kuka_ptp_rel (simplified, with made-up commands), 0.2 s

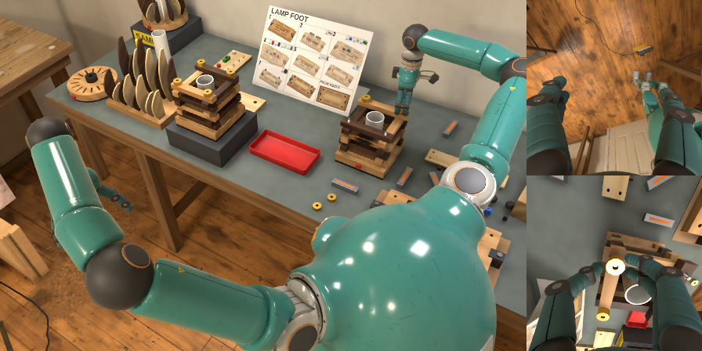R joints 111 94 -103 87 109 -84 -117, 450 -485 186, -1 0 -100, -63 78 1, 30, tips 0 -24 145, 12 23 147, -12 23 147. L joints -8 138 20 77 136 -95 93, 401 457 358, 0 -1 -100, 0 -100 1, 126, tips 0 75 145, 12 -74 147, -12 -74 147. Torso joints 474. Base. Camera -316 449 1112, 60 -34 -73, -53 -84 -5

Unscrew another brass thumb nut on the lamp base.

R: PTP_REL {A1 4.85, A2 0.14, A3 -5.19, A4 0.34, A5 0.94, A6 0.66, A7 24.39}
R: GRIP(29.9)
L: PTP_REL {A1 1.42, A2 -0.08, A3 -0.75, A4 0.22, A5 0.03, A6 -0.23, A7 0.02}
SET_torso({t1 -1.7})
